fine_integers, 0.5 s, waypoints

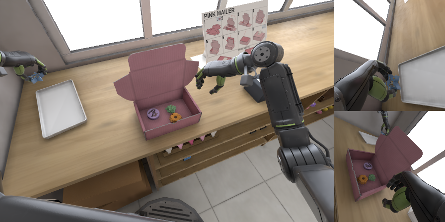R 542 -74 946, 5 13 -99, 35 93 14, 34, tips 15 23 124, 21 72 125, 4 71 125, -12 71 122, -28 74 109. L 538 643 925, 14 22 -97, -90 44 -3, 34, tips 15 -21 124, 23 -78 125, 7 -62 125, -11 -44 56, -22 -42 51. Base. Head 8 53. Camera 96 15 1373, 59 8 -80, 14 -99 0
54177,-7405,94589,5621,30544,2129,3383,1466,2263,12424,2085,7157,12516,407,7136,12529,-1201,7130,12156,-2768,7427,10946,53813,64265,92458,-15398,24539,1600,3428,1521,-2076,12419,2347,-7802,12522,660,-6207,12514,-1055,-4353,5616,-2191,-4159,5061,0,0,0,1412,9241

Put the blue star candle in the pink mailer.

54191,-7677,94556,5622,30547,2156,3406,1478,2260,12426,2087,7140,12513,356,7132,12516,-1198,7136,12153,-2770,7423,10949,53856,64029,92631,-15393,24538,1622,1888,1533,-3049,12234,2288,-7401,12473,640,-5725,12336,-1076,-4376,5609,-2114,-4076,5105,2129,-8312,1200,1429,9219
